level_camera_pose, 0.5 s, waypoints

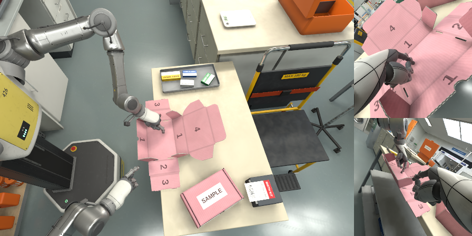R -196 883 160, 24 92 33, 53 -40 75, 0, tips 27 85 102, 31 119 131, 6 43 70, -10 40 64. L -131 948 458, -8 100 0, -99 -8 8, 0, tips 27 -86 102, 31 -111 133, 6 -44 71, -11 -41 63. Base. Camera 1728, 0 88 48, 100 0 0
R451721290524592533553460575000t500500500i500500500m500500500r500500500 L467737365492600500401492508000t500500500i500500500m500500500r500500500 B500500500

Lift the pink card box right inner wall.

R450722289525591534555458572000t500500501i501499500m500500499 L466740365486599501401486508000i499504501m500501499
